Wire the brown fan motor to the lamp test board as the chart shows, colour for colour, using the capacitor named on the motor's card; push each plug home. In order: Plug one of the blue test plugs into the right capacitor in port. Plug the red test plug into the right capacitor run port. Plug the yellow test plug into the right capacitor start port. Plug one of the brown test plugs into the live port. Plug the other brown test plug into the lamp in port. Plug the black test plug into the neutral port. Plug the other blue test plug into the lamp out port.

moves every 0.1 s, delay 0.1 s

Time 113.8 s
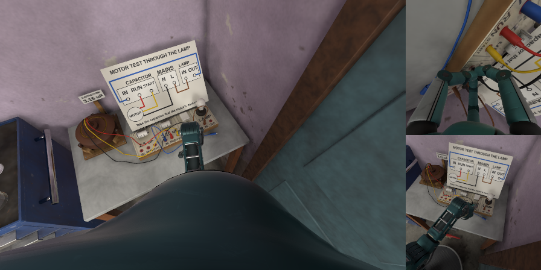C561 R482692364477566572462426556000t500500643i510506650m490506649e497644268

R500509501
R500506500
R500505500
hold
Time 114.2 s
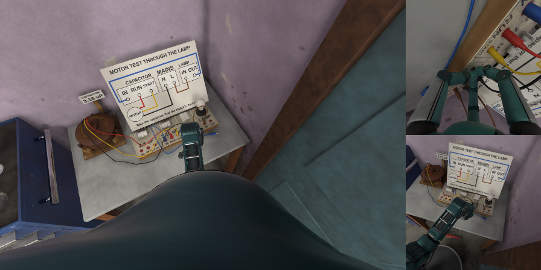C561 R482693364478567571461427556000t500500643i510506650m490506649e497644268

R501506499
R501507499
R501508499
R501509498
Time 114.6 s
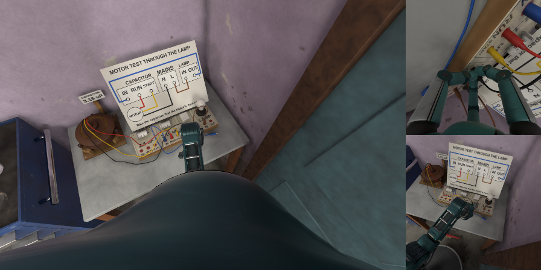C561 R482693364478567571461427556000t500500643i510506650m490506649e497644268

R501510498
hold
hold
R500507500t500502499i478487484m521488485
R500505501t500495504i488493493m512493494
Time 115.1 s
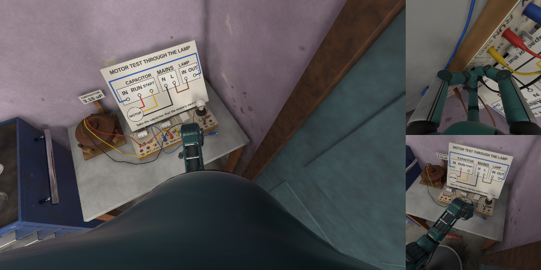C561 R482693364477566572462426556000t500500643i510506650m490506649e497644267

R500504501t500486508i501500500m499500501
R500503501t500483508i505503502m495503503
R499502502i506503502m494503503
R499502502t500488505i505503502m494503502
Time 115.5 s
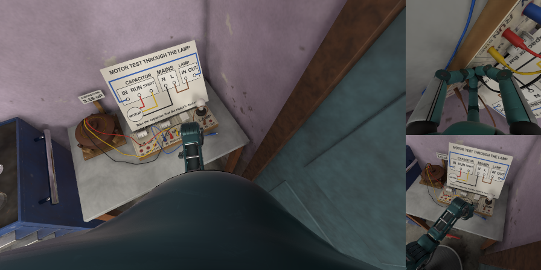C561 R482692363478567571461427557006t500493648i512507651m489506651e497644268

R500502501t500487506m495503502
R500501500t500485506i500500501
R502495494t500484507i499500500
R505488487t500484506
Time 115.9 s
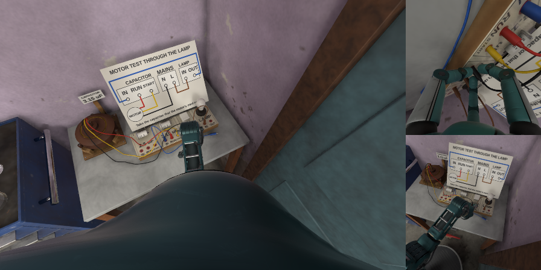C561 R482691364478567571461427557016t500489649i516509653m484509653e497644268

R506476482t500487505m501500500
R507466481500499499500t500489502i502501500m500500499
R511465483501492490500t500497499i506503500m496502499
R517472486502484479500t500502497
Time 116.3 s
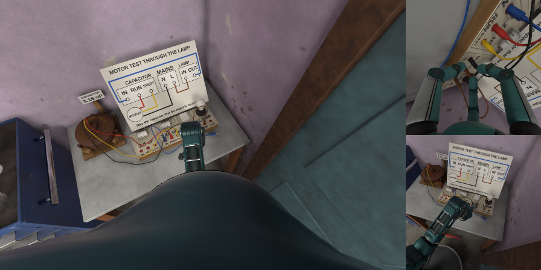C561 R484682357478568570461428557027t500472656i516509653m483510653e498645263

R519487491501478471500t500504497
R519501496500476468500
R518509500500476468500
R517511501499476468500
